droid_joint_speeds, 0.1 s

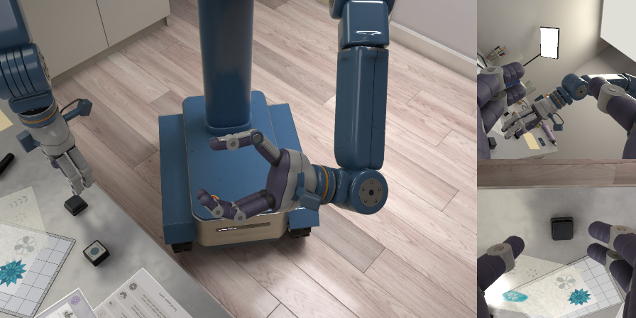R joints 143 31 106 -40 -38 -27, 504 -358 83, 2 1 -100, 76 65 2, 61, tips 0 -40 145, 12 38 146, -12 38 146. L joints 96 -11 47 114 -97 14, 663 -101 248, 0 -93 36, -57 30 77, 60, tips 0 39 146, 12 -38 147, -12 -38 147. Torso joints 641. Camera 1040 -120 745, -62 9 -78, 14 99 0

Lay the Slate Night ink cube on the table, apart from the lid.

[0.15, 0.01, 0.13, -0.06, -0.05, 0.10, 0.52, 0.000, 0.000, 0.000, 0.000, 0.000, 0.000, 0.000, 0.000, 0.000, -0.01, 0.01, -0.02, 0.00, 0.00, 0.01, 0.52, 0.000, 0.000, 0.000, 0.000, 0.000, 0.000, 0.000, 0.000, 0.000, 0.000]
